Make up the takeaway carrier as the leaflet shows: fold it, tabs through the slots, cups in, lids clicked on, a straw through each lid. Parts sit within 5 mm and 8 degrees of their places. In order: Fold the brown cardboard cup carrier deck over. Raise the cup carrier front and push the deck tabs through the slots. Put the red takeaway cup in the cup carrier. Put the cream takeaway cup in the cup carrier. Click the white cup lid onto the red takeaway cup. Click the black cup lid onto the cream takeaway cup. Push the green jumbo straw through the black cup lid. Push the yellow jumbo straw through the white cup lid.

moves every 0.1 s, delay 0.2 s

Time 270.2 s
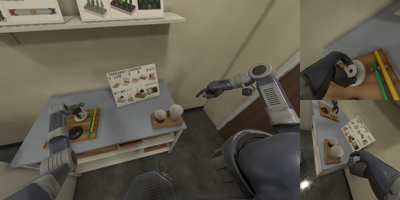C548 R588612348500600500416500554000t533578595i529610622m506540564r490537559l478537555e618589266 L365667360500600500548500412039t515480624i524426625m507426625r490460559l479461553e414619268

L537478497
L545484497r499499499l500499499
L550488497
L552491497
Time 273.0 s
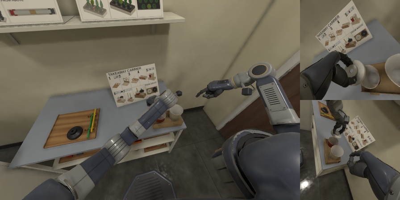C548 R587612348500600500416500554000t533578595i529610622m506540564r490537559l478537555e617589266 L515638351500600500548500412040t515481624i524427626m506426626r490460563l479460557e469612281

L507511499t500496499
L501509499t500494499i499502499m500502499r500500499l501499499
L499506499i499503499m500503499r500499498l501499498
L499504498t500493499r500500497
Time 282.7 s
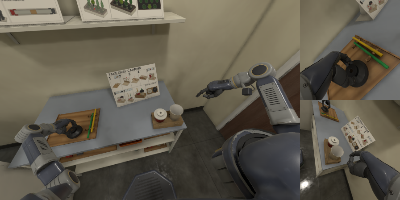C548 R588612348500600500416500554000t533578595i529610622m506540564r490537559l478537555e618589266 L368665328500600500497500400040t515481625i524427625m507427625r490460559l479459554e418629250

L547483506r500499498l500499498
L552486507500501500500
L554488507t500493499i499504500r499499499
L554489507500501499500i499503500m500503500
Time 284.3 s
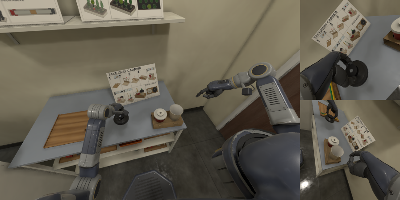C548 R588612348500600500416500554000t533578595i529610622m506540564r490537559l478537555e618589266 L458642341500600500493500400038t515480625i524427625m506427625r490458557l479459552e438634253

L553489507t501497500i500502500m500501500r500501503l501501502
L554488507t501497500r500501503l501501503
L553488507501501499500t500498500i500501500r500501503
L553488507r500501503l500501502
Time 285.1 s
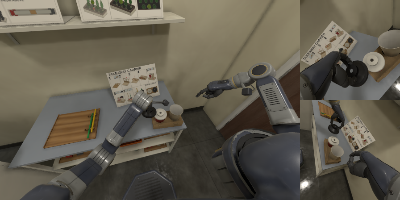C548 R587612348500600500416500554000t533578595i529610622m506540564r490537559l478537555e617589266 L505633348499600500491500400040t515482625i524427626m506427626r490459563l479461557e452621277

L553487507r500500501
L552488507500501499500
L551490507t500498499
L548495506501501500500
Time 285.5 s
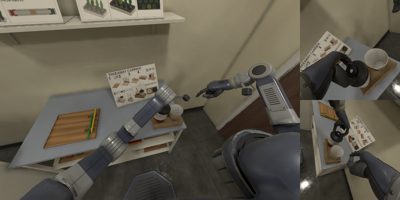C548 R587612348500600500416500554000t533578595i529610622m506540564r490537559l478537555e617589266 L529628351500600500490500401040t515482625i524427626m506427626r490459564l478461558e467610285

L542501505
L527508503t501497500
L512512501t501494499i500503499m500502499r500500499l501500499
L503511500t501493499r500500498l501500498
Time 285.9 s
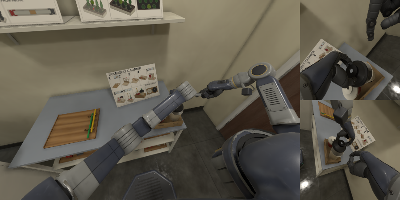C548 R587612348500600500416500554000t533578595i529610622m506540564r490537559l478537555e617589266 L547628353499600500489500401040t515482624i524427626m506427626r490459564l478461558e479599286

L499508499r500500497
L498505499t500492499i499504499m500504499r500500497l500500498
L499503499t500490499i499506499m500505499r500500497l500500498
Lr500500497l500499498
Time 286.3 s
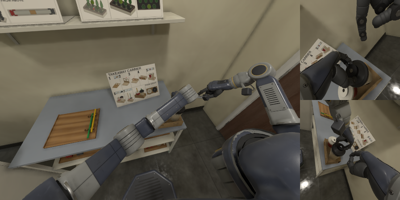C548 R587612348500600500416500554000t533578595i529610622m506540564r490537559l478537555e617589266 L548632354500600500489500401040t515482624i524426625m506426625r490459561l479461556e480600285

Lt501489499l501499498
Lr500499498l500499498
Lr500499498l500499498
hold
Lt501490499r499499499l500499499
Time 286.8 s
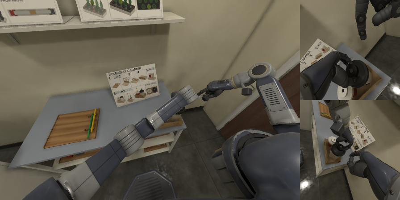C548 R587612348500600500416500554000t533578595i529610622m506540564r490537559l478537555e617589266 L548633354500600500489500401041t515482625i524426625m506426625r490458557l479459552e480600285

L498499498i499505500m500504499
Lt501491499
hold
Lt501493499i499504499m500503499r500500501l501501501
Lt500494499r500500502l501501502
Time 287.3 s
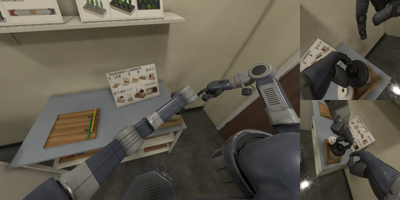C548 R587612348500600500416500554000t533578595i529610622m506540564r490537559l478537555e617589266 L548633354500600500489500401041t515483625i524426626m506426625r490458557l478458551e480601285

Lt500495499i499503499m500502499r500501503l501501502
L498500499t500492499i499504499m500503499l500501502
L497503500t501488498i499505499m500504499
L497506500t501487498i499506499m500505499r500499498l500499499
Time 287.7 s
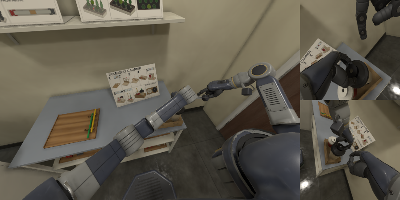C548 R587612348500600500416500554000t533578595i529610622m506540564r490537559l478537555e617589266 L548633354500600500489500401042t515483624i524426625m506426625r490459559l479459554e480601285

L498507499l501499498
L499506499t501489499r500499497
L500505499r500499498l500499498
L499505499
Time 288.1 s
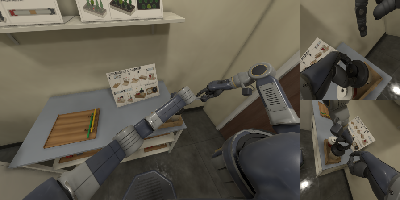C548 R587612348500600500416500554000t533578595i529610622m506540564r490537559l478537555e617589266 L547635354500600500489500401041t515482624i524426625m506426625r490458558l479459553e479602285

L499506498
L499506498
L499506498
L498507499
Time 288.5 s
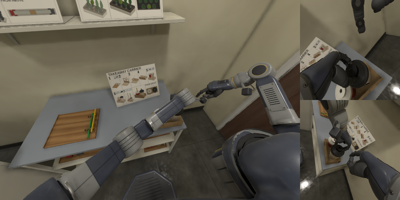C548 R587612348500600500416500554000t533578595i529610622m506540564r490537559l478537555e617589266 L547638354500600500489500401041t515482625i524426625m506427625r490457556l478458551e479603284

L498509499
L498509498
L498509498499500500500
hold
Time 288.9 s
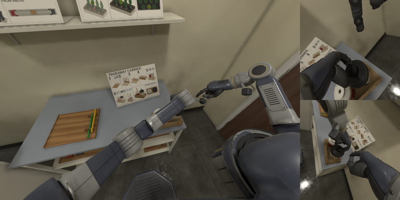C548 R587612349500600500416500554000t533578595i529610622m506540564r490537559l478537555e617589267 L548639355500600501488501401041t515483625i524426625m506427625r490457556l478458551e479603285

L497508498
hold
L497506498t500494499i500503500m500502500
L497503498t500499500i500500501m500501500
L497501498t500501500i500498500m500498500
L498499498t500503500i500497500m500497500
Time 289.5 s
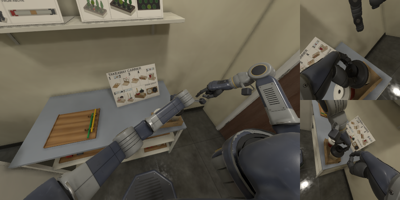C548 R587612349500600500416500554000t533578595i529610622m506540564r490537559l478537555e617589267 L548639355501600501488501401042t515483625i524426625m506427625r490457556l478458551e479603285

L499497498t500504500i500496499m500496500
L499495498t500507500i500493500m500492500r500501502l500501501
L497491498t500506500i500492500m500491500r500502504l501502505e497497503
L492485497501502500500r500501503l500501503e493499505
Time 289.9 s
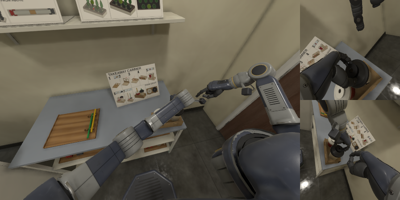C549 R587612348500600500416500554000t533578595i529610622m506540564r490537559l478537555e617589266 L547639354500600500488500401050t515487625i524422625m506423625r490457556l478458551e479603284

L481484495501505501500r500503504l501502503
L465490492501508502500r500501505l501502503
L453498489502510503500
L448505488503511503500r500499503
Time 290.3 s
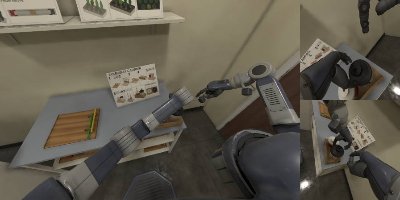C548 R587612348500600500416500554000t533578595i529610622m506540564r490537559l478537555e617589266 L541633353499600502483501401062t515492625i524415625m506415625r490460562l479461556e471607285

L447509488503512503500l500500501
L447510488502512503500l500500501
L447510487502512504500r500500501
L447510488502512504500l500499501
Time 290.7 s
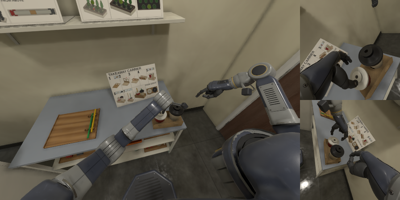C548 R587612348500600500416500554000t533578595i529610622m506540564r490537559l478537555e618589266 L519636349496600507467505406062t515492625i524415625m506415625r490460565l479462558e453621277

L447510488502512503500
L446510488502512503500e473516470
L446510488502512504500
L447510488502512503500
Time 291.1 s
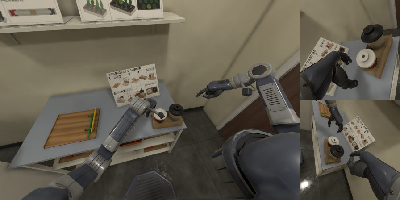C548 R587612348500600500416500554000t533578595i529610622m506540564r490537559l478537555e617589266 L496640344493599511450506413062t515492625i524415625m506415625r490460566l479461559e440630264

L447510488502512503500
L446510488503512504500
L446510488503513504500
L446510488502513503500
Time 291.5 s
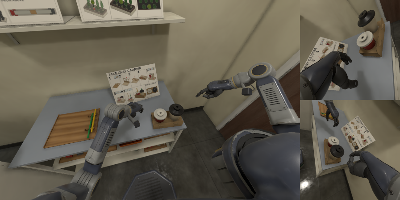C548 R588612348500600500416500554000t533578595i529610622m506540564r490537559l478537555e618589266 L473644340491598517435507424062t515492625i524415625m506415625r490460566l479461559e435635250

L446510488502512503500
L446511488502512504500
L447510488502512504500
L447510488503512503500
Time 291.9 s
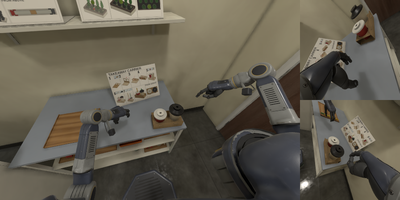C548 R588612348500600500416500554000t533578595i529610622m506540564r490537559l478537555e618589266 L450649336490597523422507438062t515492625i524415625m506415625r490460566l479461559e434636243

L446510489503512503500
L445510489502512504500
L446510488502512504500
L446510488502512503500
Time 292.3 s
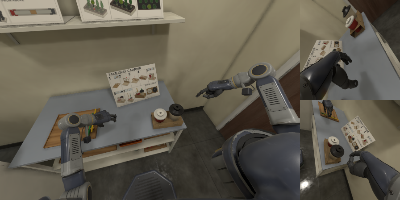C548 R588612348500600500416500554000t533578595i529610622m506540564r490537559l478537555e618589266 L426653332490595529412505453062t515492625i524415625m506415625r490460566l479461559e429635243

L446510488502512503500
L447510488503512503500
L454508489503511503500
L465506492502508503500e477489503
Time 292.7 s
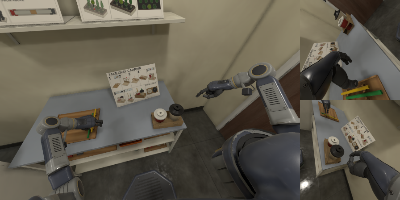C548 R588612348500600500416500554000t533578595i529610622m506540564r490537559l478537555e618589266 L403658327492594534405502470062t515492625i524415625m506415625r490460566l479461559e419631246

L478504495501505502500
L491501497500502501500
hold
L500499499
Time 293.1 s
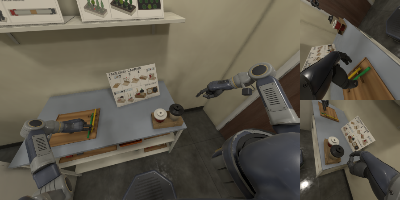C548 R588612348500600500416500554000t533578595i529610622m506540564r490537559l478537555e618589266 L390660325493593537402500481062t515492625i524415625m506415625r490460566l479461559e413628247

hold
hold
hold
L500501500
hold
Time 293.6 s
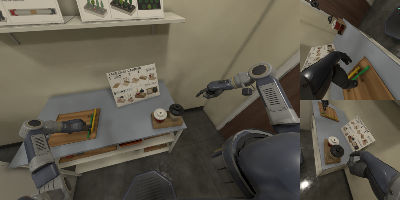C548 R588612348500600500416500554000t533578595i529610622m506540564r490537559l478537555e618589266 L390660325492593537402500480062t515492625i524415625m506415625r490460566l479461559e412628247

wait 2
L500499499i499499500m500501500
Lt500504501i498494501m499511498
Lt500512500i495486500m499533480
Lt500517499i494483499m500538461
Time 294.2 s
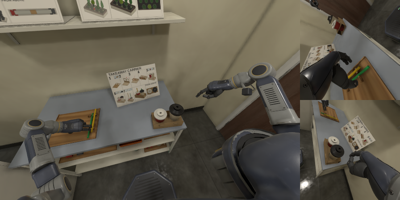C548 R588612348500600500416500554000t533578595i529610622m506540564r490537559l478537555e618589266 L390661325492593537402500480062t515492625i523414626m506416625r490460566l479461559e412628247

Lt500515498i494487498m501524457
Lm501508473
hold
Lm500501496
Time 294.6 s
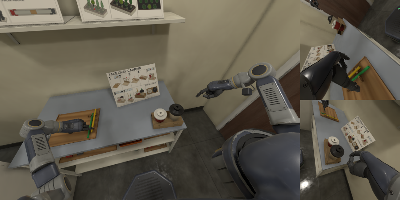C548 R588612348500600500416500554000t533578595i529610622m506540564r490537559l478537555e618589266 L390660325492593537402500480070t515510624i516395624m506456581r490460566l479461559e412628247

Lm500500498
hold
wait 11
L501506499t500492501i499503501
L501513498t500484501i499512501
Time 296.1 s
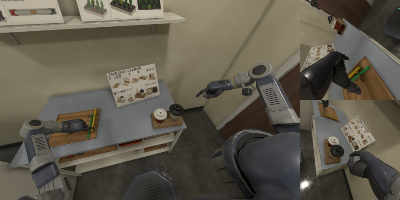C548 R588612348500600500416500554000t533578595i529610622m506540564r490537559l478537555e618589266 L390661325492593537402500480071t515512623i515396624m506456574r490460566l479461559e412628247

L501520497t500485499i500512501
L501523497t500488493i500511496
L502523498t500488485i500510488
L501520499t501490485i501512483
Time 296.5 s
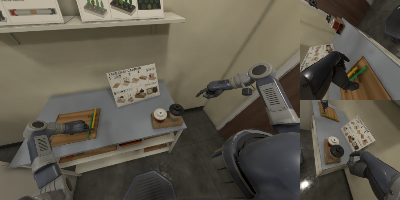C548 R588612348500600500416500554000t533578595i529610622m506540564r490537559l478537555e618589266 L391667324493593537402500480048t515496623i515409625m506456574r490460566l479461559e414629246

L500518498t501489490i501510487
L500516498t501489496i501510494
L500515499t501490499i501510499
L500513499t500498499i500501499
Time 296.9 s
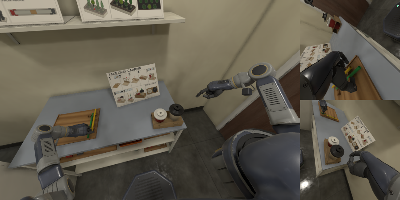C548 R588612348500600500416500554000t533578595i529610622m506540564r490537559l478537555e618589266 L391676324493593537402500480026t516481607i516424608m506456574r490460566l479461559e415630246

L500510499t500500499i500501499m500500498r500500498l500500499
L500507499t500499500i500504500m501500500r499500500l500500501
L500503499t501498500i501504500m500500501r500500501l500500501
Lt501496500i501504501m500500501r500500501
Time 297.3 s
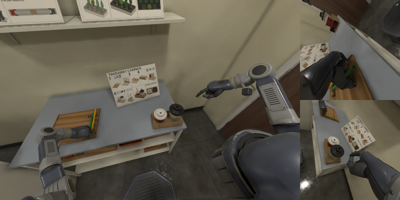C548 R588612348500600500416500554000t533578595i529610622m506540564r490537559l478537555e618589266 L391681324493593537402500480018t517476606i517429607m506456573r490460565l478461559e416630246

Lt500499499i500501500l501500500
Lt500497499i500503499m500500497r500500497l501500497
Lt500497499i500504499
Lt501495498i501505498m500500497r500500497
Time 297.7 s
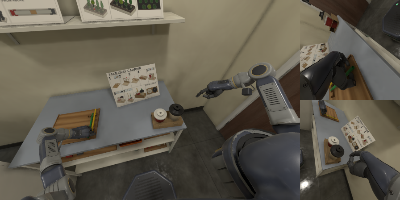C548 R588612348500600500416500554000t533578595i529610622m506540564r490537559l478537555e618589266 L391681324493593537402500480013t517473606i517433607m506456574r490460566l479461560e416630246

Lt501495499i501505499m500500497r500500497l501500497
Lt501495499i501505499m500500497r500500497
Lm500500497r500500497l500500498
Lt500496500i500503500m500500497r500500497l500500498
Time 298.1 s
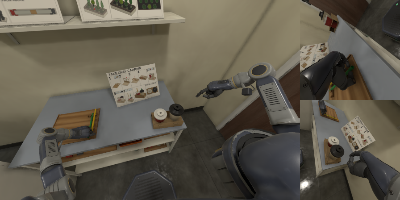C548 R588612348500600500416500554000t533578595i529610622m506540564r490537559l478537555e618589266 L391682324492593537402500480004t518467604i519439605m506456569r490460562l479461556e416630246

Lt500499500m500500497l500500498
L499499499t500500501i500501501m500500497r500499498l500499498
L499496499t500499500m500499499l500499499
L500487499i500502500r499498500l500499500
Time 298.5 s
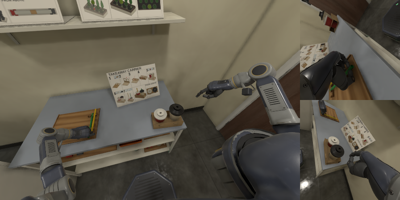C548 R588612348500600500416500554000t533578595i529610622m506540564r490537559l478537555e618589266 L391682324492593537402500480001t518465605i519441606m506456565r490460559l479461553e416630246

L500476499
L500464499t500498499m500500501
L502456499499500499500
L508453501498499497500t500497499i500503499
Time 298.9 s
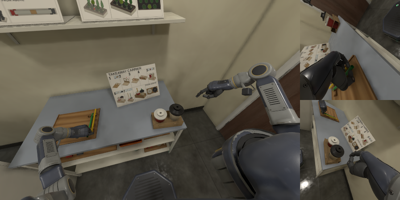C548 R588612348500600500416500554000t533578595i529610622m506540564r490537559l478537555e618589266 L391674324492593537402500480002t518465605i518442607m506455565r490458558l478459553e415630246

L514454503498497496500
L523458505496494494500t500496499i501504499m500500499r500499499l500499499
L532463507494493491500t500495498i501505498m500500498r500499498
L540469509493491489500
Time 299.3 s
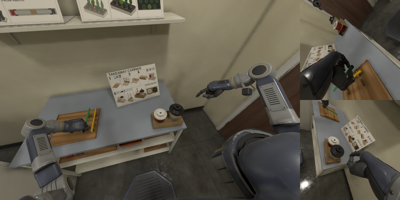C548 R588612348500600500416500554000t533578595i529610622m506540564r490537559l478537555e618589266 L396654325495594534403503477001t518465605i518442607m506456566r490458558l478459553e414629248

L544474509493490487500m500499498l500500499
L546477509493489487500i501505497
L546478510492489487500t501494497i501506497
L546478510492489487500t501496498i501504498r500499499
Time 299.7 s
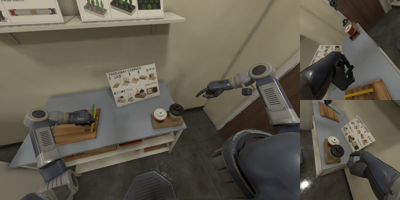C548 R588612348500600500416500554000t533578595i529610622m506540564r490537559l478537555e618589266 L414642329507597524409516463001t518465606i519442607m506455563r490457557l478458551e418629251

L546477509493489487500t500498499i500502499m500500501
L546477509493489487500m500501502r500500501l501500501e508501505
L546478509492489486500t500497499i500503498
L546478509492489486500
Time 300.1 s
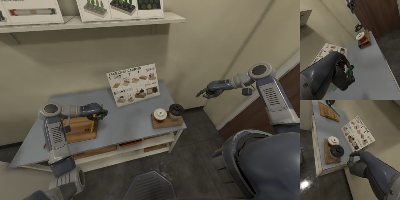C548 R588612348500600500416500554000t533578595i529610622m506540564r490537559l478537555e618589266 L435632333522597515420526446001t518465606i519442607m506455563r490457556l478458551e423630254

L546478509492489487500
L545478509493489487500t500496498i501504498m500500499
L545478509493489487500t500495498r500500499
L546478509492489487500t500494497i501505497m500499499l500500499
